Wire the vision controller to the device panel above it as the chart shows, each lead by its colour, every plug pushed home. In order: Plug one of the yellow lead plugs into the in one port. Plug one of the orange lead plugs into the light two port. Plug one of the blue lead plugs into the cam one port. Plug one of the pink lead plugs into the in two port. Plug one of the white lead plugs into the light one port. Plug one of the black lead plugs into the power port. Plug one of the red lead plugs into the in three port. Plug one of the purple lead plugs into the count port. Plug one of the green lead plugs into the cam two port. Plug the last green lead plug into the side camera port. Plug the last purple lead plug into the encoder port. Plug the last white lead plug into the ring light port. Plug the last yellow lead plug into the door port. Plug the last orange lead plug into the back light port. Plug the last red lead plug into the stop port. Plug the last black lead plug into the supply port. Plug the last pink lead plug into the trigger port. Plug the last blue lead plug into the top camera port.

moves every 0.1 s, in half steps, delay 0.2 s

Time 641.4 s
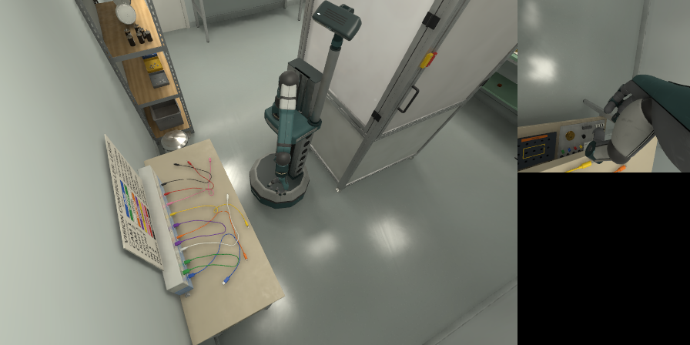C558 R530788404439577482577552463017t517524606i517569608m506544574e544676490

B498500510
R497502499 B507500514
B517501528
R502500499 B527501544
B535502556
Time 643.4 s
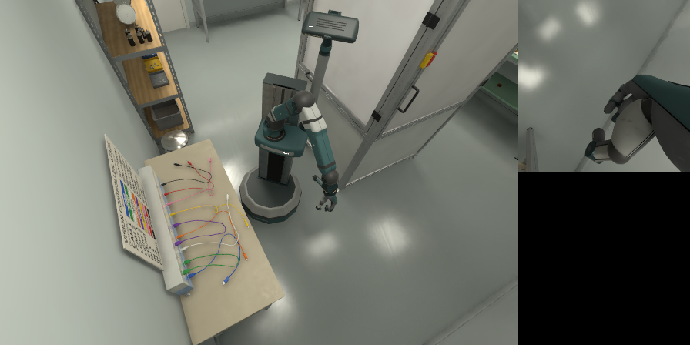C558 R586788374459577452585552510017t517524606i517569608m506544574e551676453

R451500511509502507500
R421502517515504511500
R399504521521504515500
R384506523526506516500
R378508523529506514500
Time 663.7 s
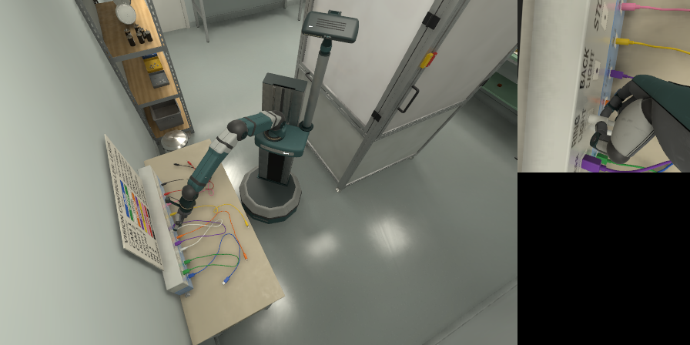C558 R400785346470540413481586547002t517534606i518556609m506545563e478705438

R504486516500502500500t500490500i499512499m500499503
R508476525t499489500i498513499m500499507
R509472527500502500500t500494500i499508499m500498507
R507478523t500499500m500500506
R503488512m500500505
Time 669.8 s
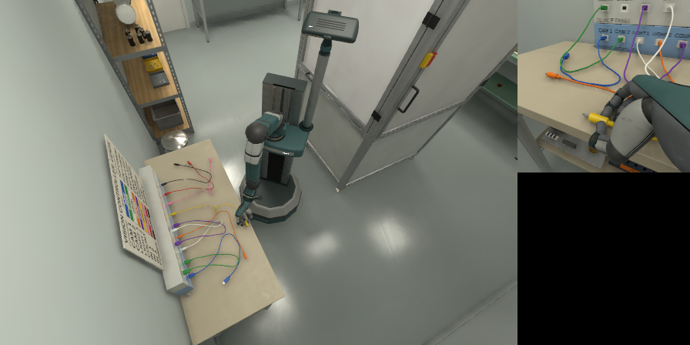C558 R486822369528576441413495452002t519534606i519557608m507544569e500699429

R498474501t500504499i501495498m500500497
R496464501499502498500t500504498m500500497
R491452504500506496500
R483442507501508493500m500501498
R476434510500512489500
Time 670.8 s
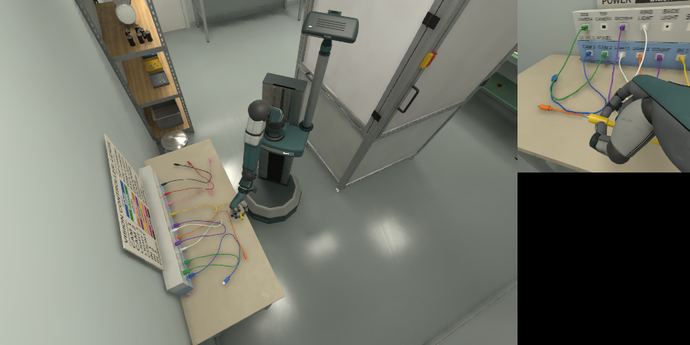C558 R478797372528572437406507466002t518534606i519557608m507545562e504677450

R444448520499526481500t501505498
R442456523500526483500t500506497i501493496
R441464524500528483500t500504498i500495497
R439472524499528481500
R438474523499528481500i501495497
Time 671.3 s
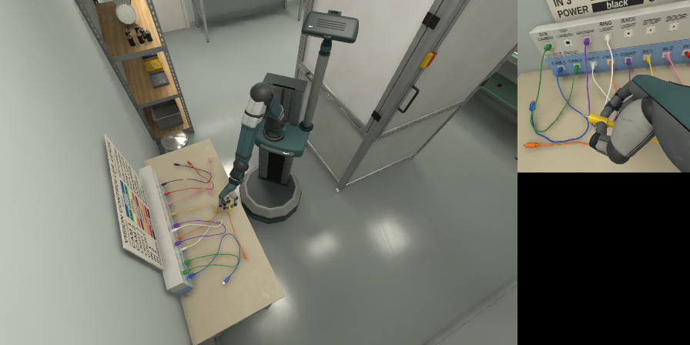C558 R463782377524567430404524490002t518534606i518557608m507545562e505670462

R439474524500528483500
R439474524498528484500
R439478526498528484500
R437482525498528484500i501495498
R437488525498530484500t501504498
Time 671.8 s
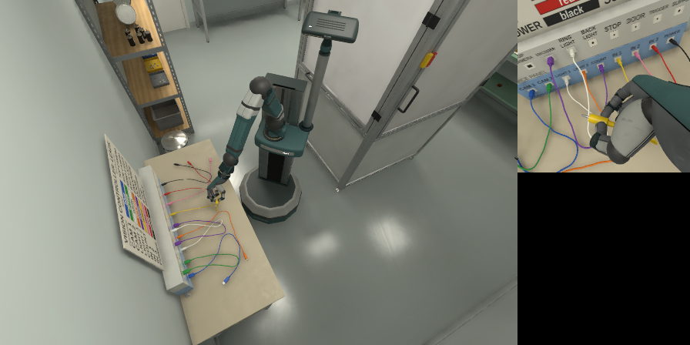C558 R447775382516563424410540514002t517534606i518557608m507545562e504669468

R437496525498530484500t501505498i501494497
R436502523498530484500t501506497i501493496
R434508524498530484500t501508496i501492495
R435514526497528486500t501509496i502491495
R435516526497530486500i502490494
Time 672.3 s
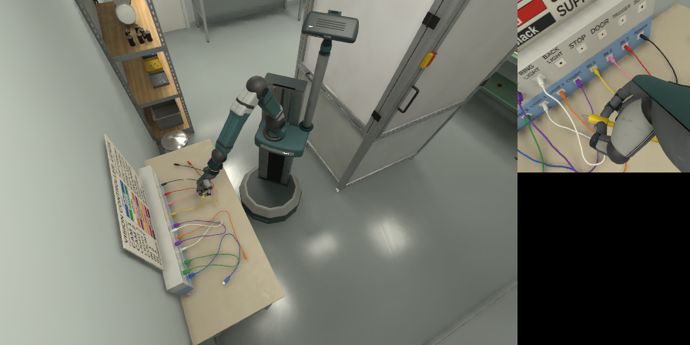C558 R430773388504559419424554536002t518534606i518557608m507545562e498670468

R435518526496530484500
R434516524497530486500t502509495
R434516524497528486500
R435518526497528486500
R435518526497528486500
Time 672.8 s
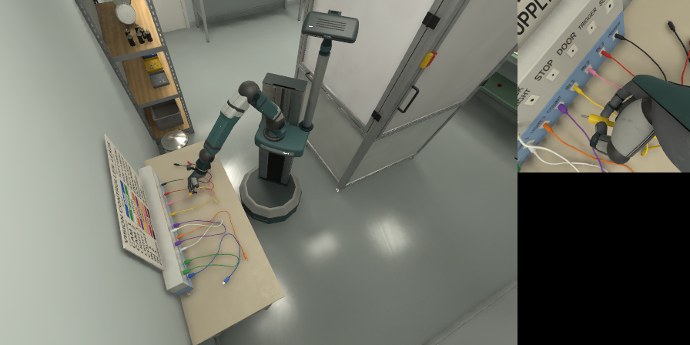C558 R413778393490557418445565552002t518534606i518556608m507545562e489675465

R437516521497526486500
R439516516497524488500
R446516511499520492500
R451516507498514494500
R458514502499510496500
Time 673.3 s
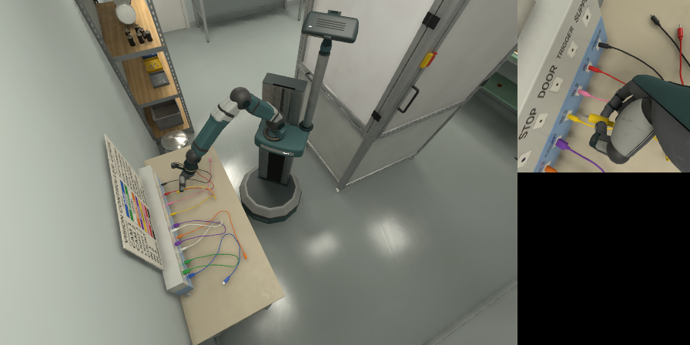C558 R396782398477557421467572561002t518534606i518556608m507545562e479683463

R467510498499506498500
R474508495t501507497i502493496
R483506494t501504498i501495497
R490506497
hold
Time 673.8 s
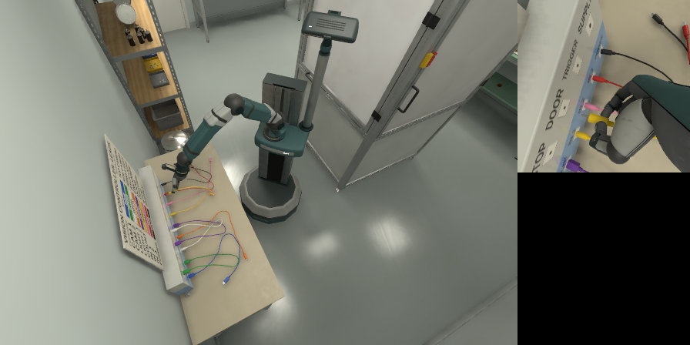C558 R387785397474557422473573563002t518534606i519557608m507545562e474689461

hold
hold
R494500496498502501500
R488498492497504503500t500506497i501493496m500500501
R486500493495504504500t501508496i502491495
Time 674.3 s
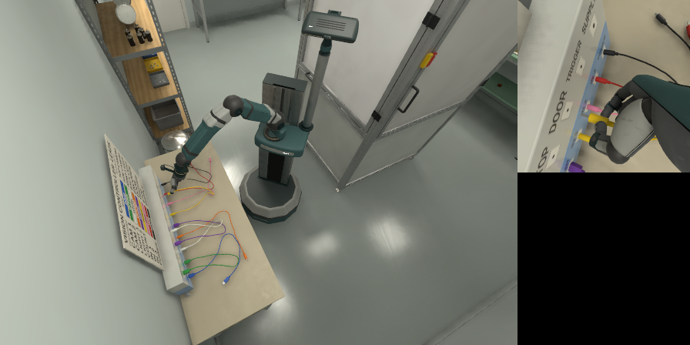C558 R386786397474557422472573562002t518534606i518557608m507545562e473689461

R487500494
R492500497499502503500t501509496i502490495
hold
hold
R500498500500500500500
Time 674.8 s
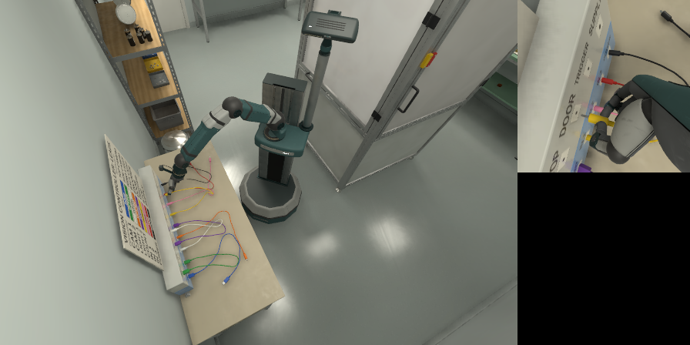C558 R383786396470554421472574561002t518534606i519556608m507545563e472690460

hold
R495500498496504501500
R492500497493508503500
R491500495
R492500497
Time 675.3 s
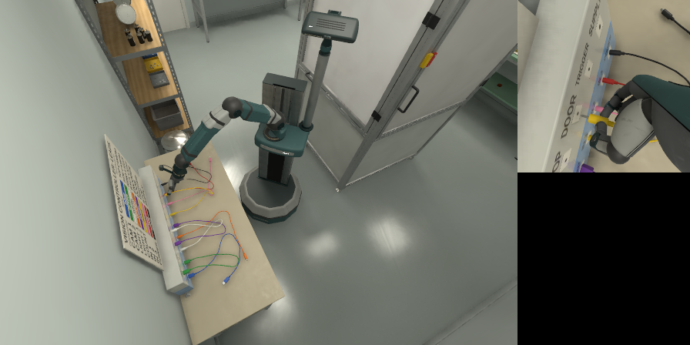C558 R382786395468551421473576560002t518534606i519556608m507545563e472691460

R490500497
R492500497
R494500496i502490494m500500499
Rt502510495i502489493
R497498499t502513494i502487492
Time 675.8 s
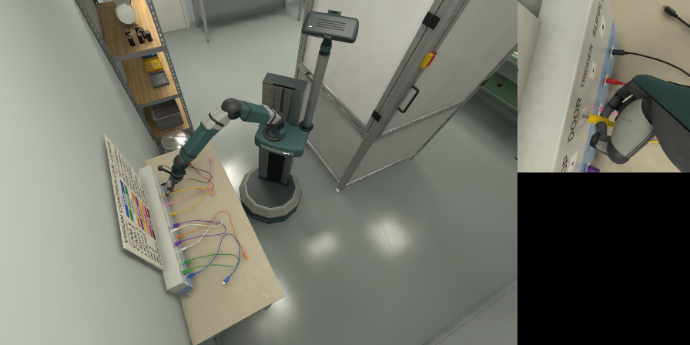C558 R380786394467551421474576560002t517534606i519556608m507545563e471692459

Rt503515493i503486491
Rt503517490i504483488
R495498498t503519489i504481487
R490498496t504520488i505481486
R486498493
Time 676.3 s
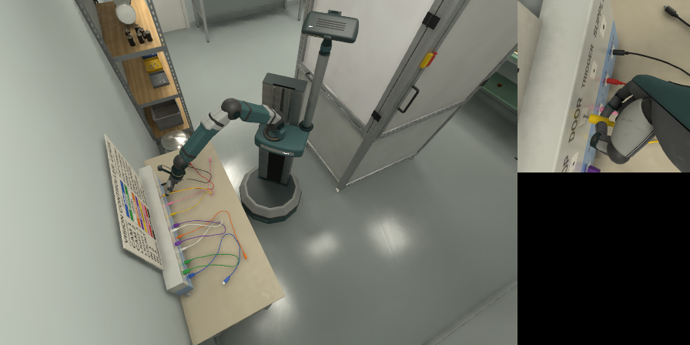C558 R380786394467551421474576560001t517535606i518556608m507545562e471692459

R486498491
R484498491
R481500490
hold
hold
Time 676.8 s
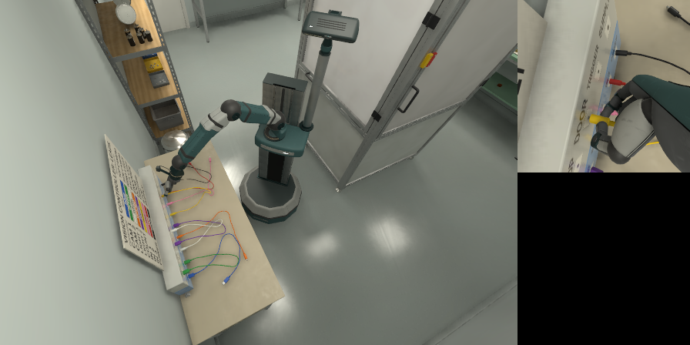C558 R377786393467551421474576560001t517535606i518557608m507545562e469694458

R491498495
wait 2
R497498497
R502498499
R503500501
hold
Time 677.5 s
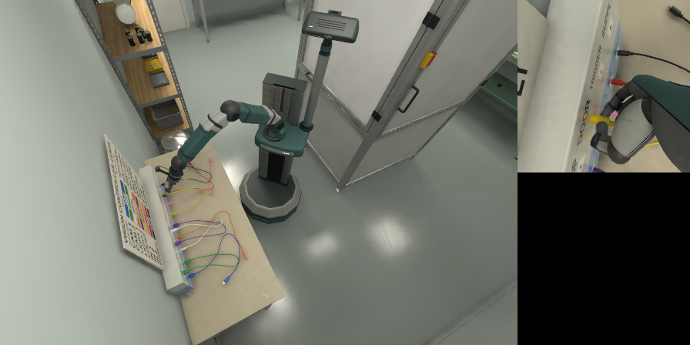C558 R377786393467551421474576560001t517535606i518557608m507545562e470694459

Rt503518489i504482488
Rt502517490i503484489
Rt501511494i502489493
R500498500t500504498i500496498
R501496502t500499500i500501500
R504486511500502500500t501497500i500503500
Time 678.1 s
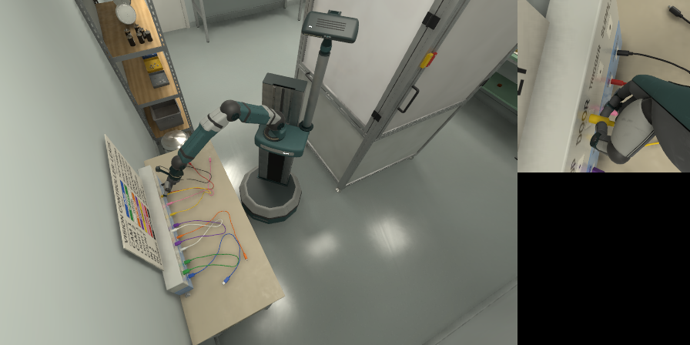C558 R377786393467551421473576560001t517535606i518556608m507545562e470694459

R509476522t500495500i499505499
R512470525500502500500t499490500i498513499m500499505
R510474524500502500500t500493500i499511499m500498507
R505484513t500496500i499506500m500498507
Rm500500506
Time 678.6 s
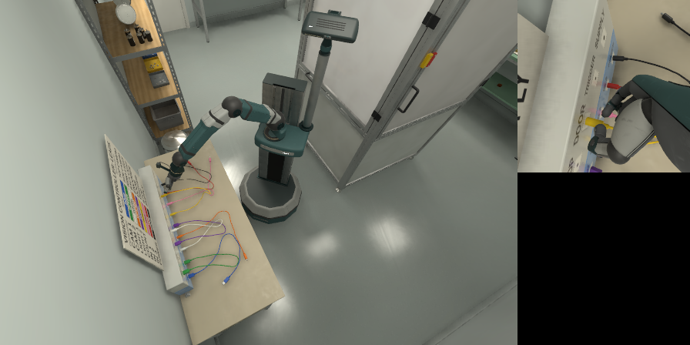C558 R379780397466551421474576560014t517526606i517567608m507544565e473688462

R500500500m500500505
hold
R503500501
R523496499500498500500
R549490498500494500500
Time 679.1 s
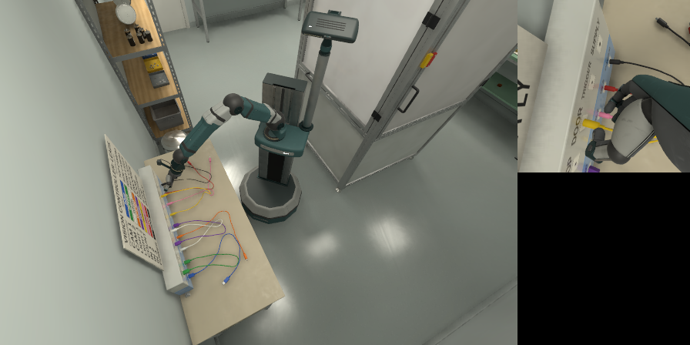C558 R380779399465551421475576560017t517525606i517570608m507543574e473688462

R575492489501486504500
R594498477503476507500
R602508459505464513500
R605518445507454519500
R603526435509448522500
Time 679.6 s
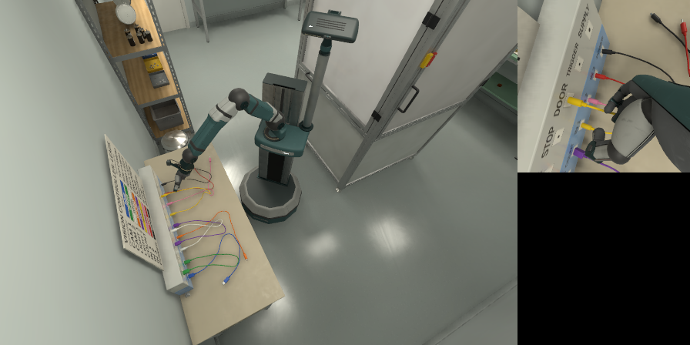C558 R397778396474551418463573557017t517525606i517570608m507543574e484679463

R602528427510446524500
R601528425510446526500
R603530424509446527500
R603530424507446529500
R603530424507446529500
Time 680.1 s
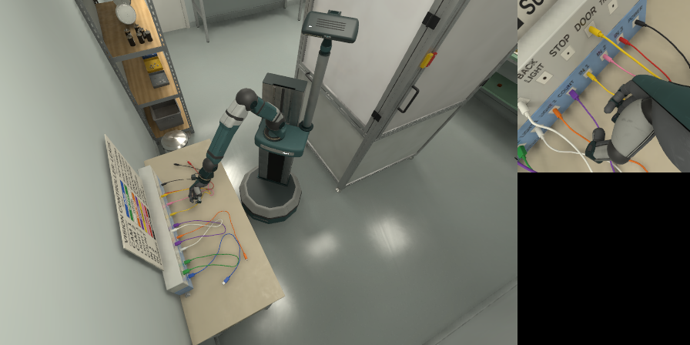C558 R425785378503556417425556535017t517525606i517570608m507543574e491679456

R605528424506446530500
R605528424506446530500
R604530422504448531500
R602532421502450532500
R595538419501454530500
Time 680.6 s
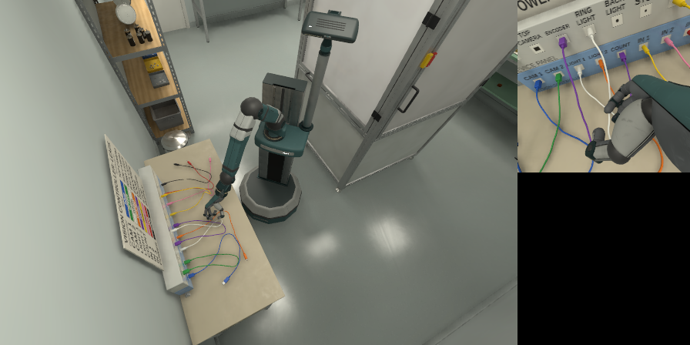C558 R453794359525565428405531495017t517525606i517570608m507543574e497684445

R587546416500458528500
R574554415499464524500
R562558417499470520500
R546548432500478515500
R532536451498484512500
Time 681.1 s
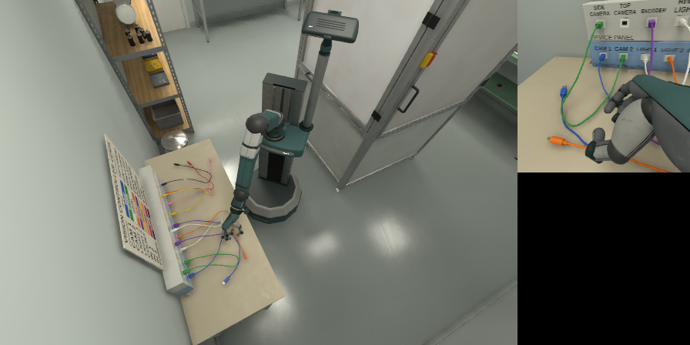C558 R476806339533573441410506458017t517525606i517570608m507543574e502698430

R516518474
R504506490
R499500498500500500500
hold
hold
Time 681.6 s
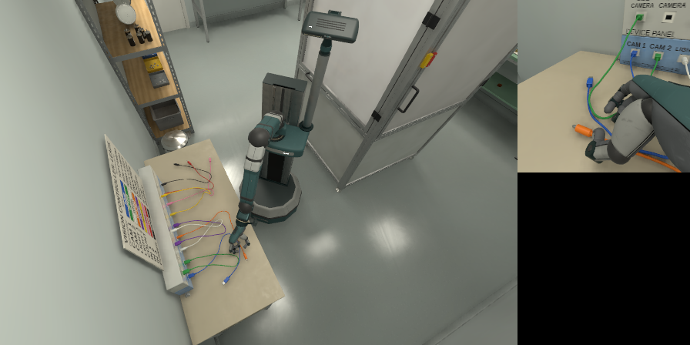C558 R481813330534575444414500449017t517525606i517570608m507543574e503704425

R508506488499498503500t501504500i501496500
R517514478495494504500t500504499i501495498
R520524475496492506500t500503500i500497500
R519526477496492506500t500504499i500495498m500500499
R512526487t500500501i500500501m500500501
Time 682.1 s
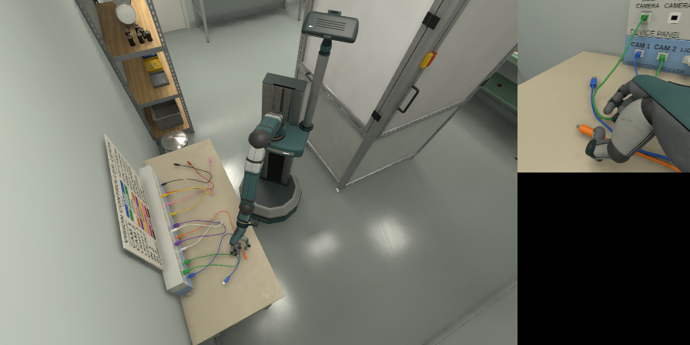C558 R484815327534575443416497447012t517528606i518566607m507543574e504708423

R505522496t501502499i501496499m500500499
R505514502t500499501i500502501m500500501
R507506506
R509504507500498500500
R511502506t500499500
